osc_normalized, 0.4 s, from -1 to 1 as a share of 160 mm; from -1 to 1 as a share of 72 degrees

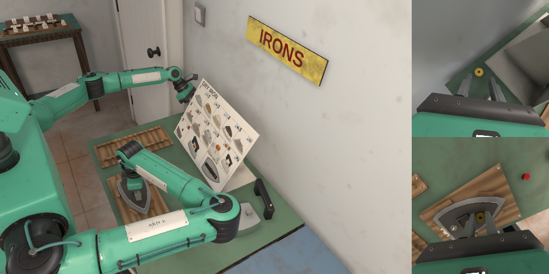R 366 36 48, 0 0 -100, -37 -93 0, 22. L 814 383 51, 37 -49 -79, -80 -61 0, 40. Base. Camera 201 -642 936, 41 62 -67, 85 -52 4

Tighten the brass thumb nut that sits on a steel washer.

[0.000, -0.002, -0.001, 0.002, 0.003, -0.631, 0.73, 0.000, 0.000, 0.000, 0.000, 0.000, 0.000, 0.27, 0.000, 0.000, 0.000]
